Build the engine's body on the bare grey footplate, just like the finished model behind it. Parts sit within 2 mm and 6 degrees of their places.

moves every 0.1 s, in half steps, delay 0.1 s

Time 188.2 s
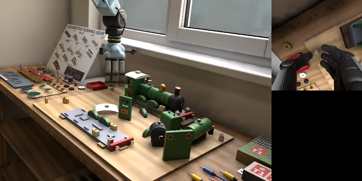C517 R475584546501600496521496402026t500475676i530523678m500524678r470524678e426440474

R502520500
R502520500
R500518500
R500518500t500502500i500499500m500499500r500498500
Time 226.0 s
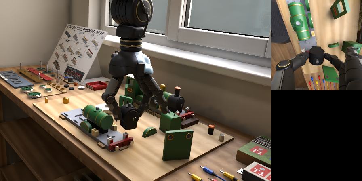C517 R491572426504600502582496557045t500464676i530606672m500533678r470601673e437409379

R454538500500474502500i500507495r500503499
R478532502500488502500
R492518500
R500508500t500506499i500503498m500491498r500498501
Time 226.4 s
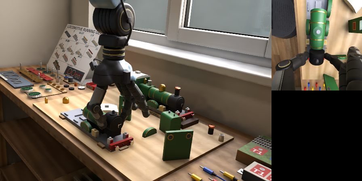C517 R484578426503600503575496566045t500464676i530609670m500533678r470604672e439411380

hold
hold
Ri500501499r500498501
hold
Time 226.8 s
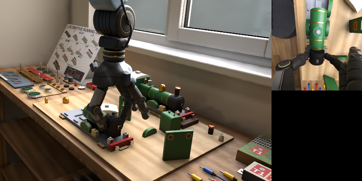C517 R484579426503600503575496566045t500465676i530610669m500533678r470602673e440411380

R498500502
R496500504500500498500
R494502504500500496500t500505499i500505497m500492499r500501499
R494504504502500496500
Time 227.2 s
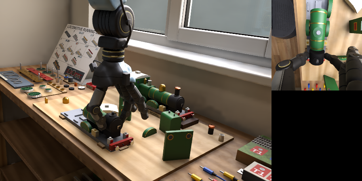C517 R484579427503600503575496566045t500465676i530606671m500533678r470601674e440411380

R496506502
R500508500i500503498r500501499
R500506502t500504499i500502498m500493498r500503499
R500504502i500503498m500494498r500505498
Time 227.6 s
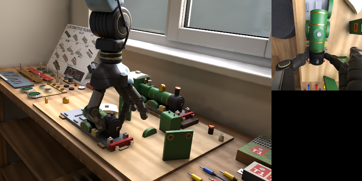C517 R483580427505600504575494566045t500464676i530612668m500533679r470602673e440411382

Rt500503499i500503498m500495498r500506497
Ri500506496m500495499r500505497
Rt500505499m500493498
Rt500507499i500500499m500490498r500499501
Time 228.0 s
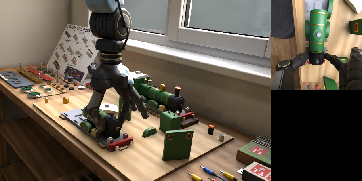C517 R483581427505600504575494566046t500464676i530615665m500533678r470609669e440411382

Ri500497502m500489498r500495503
R500500500t500503499i500499501m500495499r500497502
R500502500t500499500i500501500m500501500r500501499
R500504500i500502499r500503498
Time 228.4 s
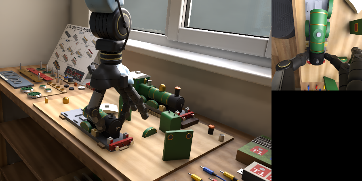C517 R483581427505600504575494566046t500464676i530614666m500533678r470606671e440411382

Rt500499500m500501500
Rt500499500m500501500
Rt500498500m500502500
Rt500494500m500505500r500502499
Rt500494500i500505496m500506500r500509494
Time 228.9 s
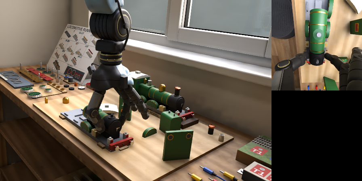C517 R483581427505600504575494566050t500462676i530615665m500536678r470608669e440411382

Ri500507494r500512491
Ri500507494r500512491
Rt500499500i500505495m500501500r500508493
Ri500505496r500505496
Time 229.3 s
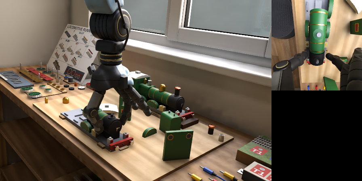C517 R483581427505600504575494566060t500457676i530620661m500541678r470621660e440411382

R500492500500502500500r500502498
R502482500500506500500r500504496
R510460504500516500500i500504496r500503497
R520442510500530500500t500502500i500503497m500498500
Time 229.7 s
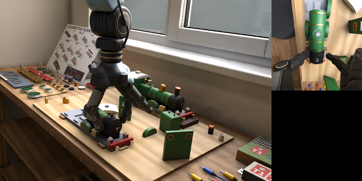C517 R484579427505600503577494564060t500457676i530622659m500541678r470622659e439410382

R534432516500550500500m500497500r500503497
R546436520500568500500t500506499i500501499m500492498r500501499e470478522
R556458524500580500500t500503500i500503497m500498500r500503497e492492534
R560482527502586500500t500505500m500496500
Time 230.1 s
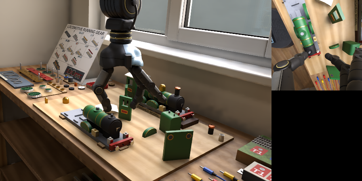C517 R491566430506600501595494531052t500460676i530621660m500536677r470621661e432405384

R562510529502588498500t500504500m500497501
R562530527500588498500t500505500m500496500
R562552527500588498500t500505500m500495500
R558566524500584498500t500506500m500494500
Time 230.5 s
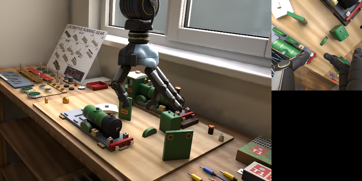C517 R504569435505600499595495470045t500465676i530621661m500533678r470621661e437408395

R548568520500570498500e553552560
R536558516500552498500t500505500m500495500e542544546
R524538508500532498500t500505500m500495500e526530530
R512520506500516498500m500495500e512516518
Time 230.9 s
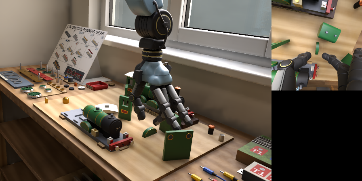C517 R513582439504600497572495431033t500470676i530621661m500527678r470621661e448418407

R504506502t500501500m500498500e502504508
Rt500505499i500502498m500492498r500502498e500500504
R500500500500500498500t500502500i500504496m500499500r500504496
Rt500504499i500503497m500494498r500503497
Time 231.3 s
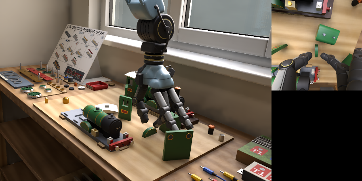C517 R514583440504600496569494428022t500475675i530620661m500520677r470620661e449420409

Rt500500501i500503497m500503501
R500504498r500503497
R500510498i500503497r500503497
R500518498498500500500i500506494r500503497
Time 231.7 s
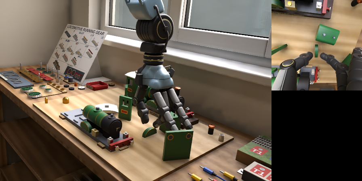C517 R514584439505600496569494428024t500475676i530618663m500522678r470619662e449420410

R500522500r500506494
R500522500
R500518500
R500516500t500504500m500497500
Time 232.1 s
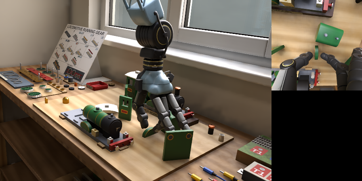C517 R514588439505600495569493428025t500475676i530619662m500523678r470618662e451423412

R500512500t500506500m500493500
R500508500m500490500
Rt500506500m500495500
Rt500506500m500495500
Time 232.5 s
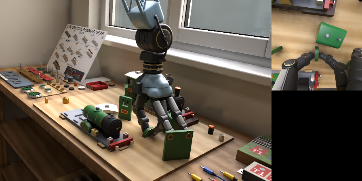C517 R513590439505600495569493428011t500480676i530619662m500515678r470619662e452424412

Rt500503499i500505495m500497499
Rt500507497i500503497m500490496r500503497
Rt500510495i500499501m500483492r500499501
R498496500i500496503m500484493r500495504
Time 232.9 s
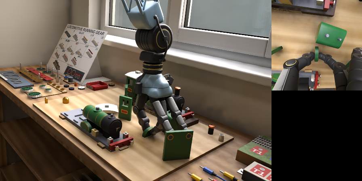C517 R514590439505600495569493428006t500484675i530617664m500513677r470617663e452424412

R496488500500498500500i500494504r500494504
R482468502500488500500t500510496i500494505m500484493r500494504
R462442506500472500500t500511496i500492505m500483493r500494504e458454470
R432420509500452500500i500492505r500492505
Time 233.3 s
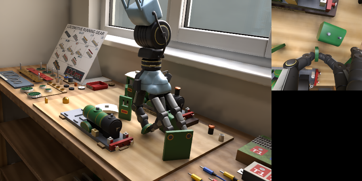C517 R511586440505600496573493432005t500484675i530611668m500513677r470611668e450422412

R404410513500432500500
R384420517500416500500i500493504r500494503
R372438519500408502500t500510496i500494503r500495502
R366462519498404502500m500484493r500496502e432450457
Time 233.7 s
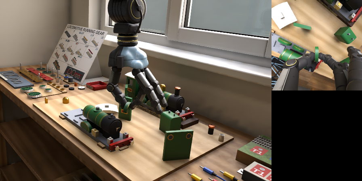C517 R492569443508600499596492474005t500484675i530603673m500513677r470603673e435408404

R366484521498404504500i500496502r500495503e448464466
R370504521500406504500t500509496i500496502r500494503e466478478
R380520519500414504500m500485494r500496502e482490490
R402538515500428502500
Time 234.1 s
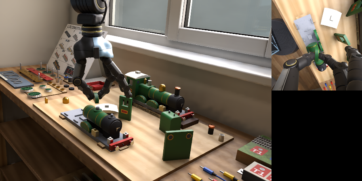C517 R466567447507600503592492538005t500484675i530598675m500513677r470597676e422399398

R430558511500448502500
R458572508500470502500
R482572504500486502500
R494554502
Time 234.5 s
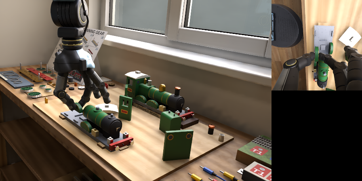C517 R453580449505600505575493566005t500484675i530596676m500513677r470596676e428403407

R500534500
R500514500
R500504500
hold
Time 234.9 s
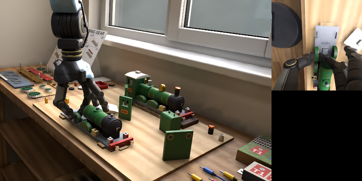C517 R453585449505600505574493566005t500484675i530596676m500513677r470596676e430406412

hold
R500500500500502502500
R500502500500504506500
R500504502500504508500
R500506502500502506500
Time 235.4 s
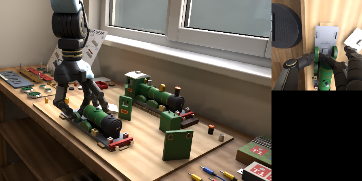C517 R452585449504600505575494565005t500484675i530596676m500513677r470596676e432406410

R498508502500502504500
R498508500
R500508500
hold
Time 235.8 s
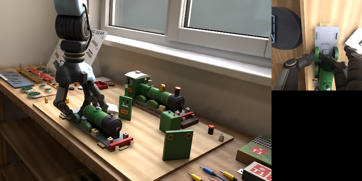C517 R452586450500600505577497564005t500484675i530596676m500513677r470596676e435408408

R500504500
hold
hold
hold
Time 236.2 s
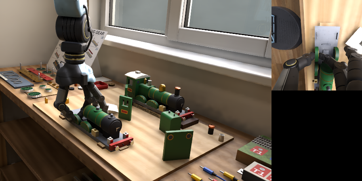C517 R453587450501600505577497564005t500484675i530596676m500513677r470596676e436409409

Rt500505498m500492497r500499500
R500502500t500501500m500499500r500501500
R500504500t500499500m500501500r500501500
hold
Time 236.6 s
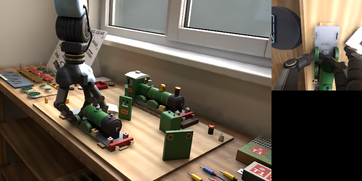C517 R452587450501600505577497564007t500483675i530596676m500514678r470596676e436409409

Rt500499500m500501500r500499500
Rt500499500
Rt500497500m500502500
Rm500502499
Ri500502499m500502500r500502499
Ri500515492m500502500r500515492
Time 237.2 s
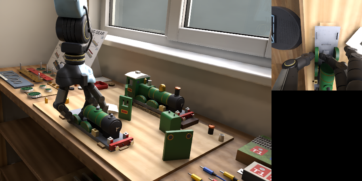C517 R453587450500600505577497564013t500480676i530596676m500516677r470596676e436409409

Ri500517490m500502501r500517490
Ri500516490r500516490
Ri500510492r500513491
Ri500508494m500502500r500508494
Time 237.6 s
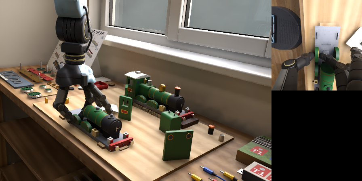C517 R452587450500600505577497564014t500479676i530615665m500517678r470615665e436409409

hold
hold
R500494500t500496500i500501499m500506501r500502498
R500484500t500493500i500503498m500511501r500504497
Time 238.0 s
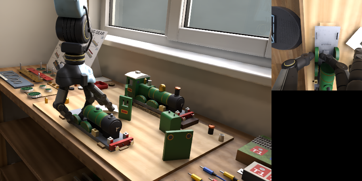C517 R453587450500600505577497564017t500479676i530620661m500519677r470619661e436409409

R502462498t500490500i500504497m500513501r500504496
R508440498t500488500m500511500r500504497
R528424496502502502500t500488500i500502498m500510500e463468430
R552422496504504506500t500488500m500509500e463472436
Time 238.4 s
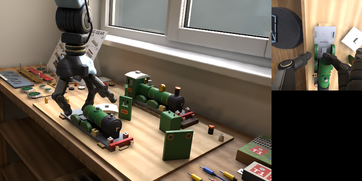C517 R454578449501600505577496564039t500469676i530623659m500531678r470624657e432405403

R582432499508504508500m500507500e482488446
R604450499510506508500
R622472497510508508500
R632490493512508508500
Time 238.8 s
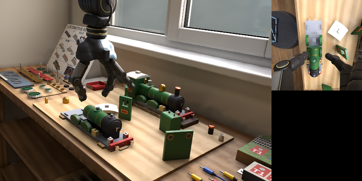C517 R474565449496599510580497560057t500459676i530624657m500539678r470625657e431404388

R634500495512508508500
R632500493512510508500
R630500495512510506500
R630500495514508506500e570570453
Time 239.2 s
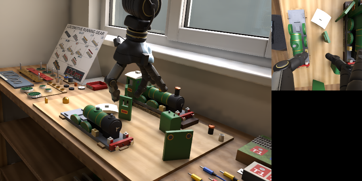C517 R497565448491598517583497556057t500459676i530624657m500539678r470625657e442413381

R628504495512508506500e568574457
R622508493512508504500
R600520495510506502500
R576530499508506502500
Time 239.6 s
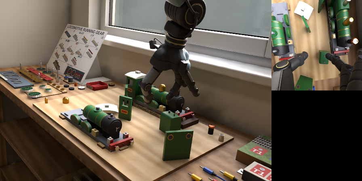C517 R524567446488596527586497551057t500459676i530624657m500539678r470625657e459431372

R546530500
R524522502
hold
hold
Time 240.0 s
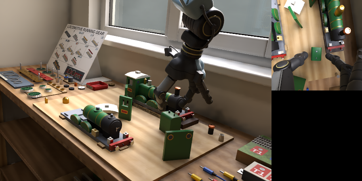C517 R531572446487595528587497549057t500459676i530624657m500539678r470625657e463437371

hold
R500512498502500500500
R500524500
R500534500
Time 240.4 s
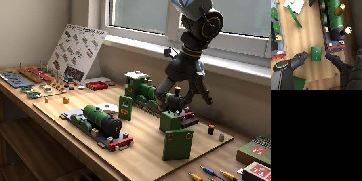C517 R531573446488595529587496549057t500459676i530624657m500539678r470625657e464438371

R500534502
R500532500
R500530500t500501500m500498500
R500524500t500505500m500495500
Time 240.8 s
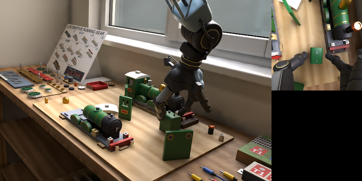C517 R531580446488595529587496549057t500459676i530624657m500539678r470625657e466442371

R498516500
R500508498t500505500m500495500
Rt500505500m500495500
R500500500t500505500m500495500
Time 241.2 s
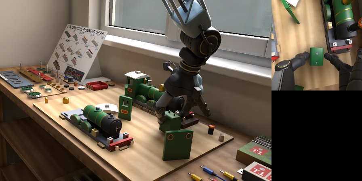C517 R531583446488595529587496549047t500463676i530624657m500534678r470625657e468443372

Rt500501500m500499500
Rt500504499i500498501m500493498r500499501
R500498500t500508498i500494505m500486496r500496504
R500492500t500513497i500493506m500480494r500492507
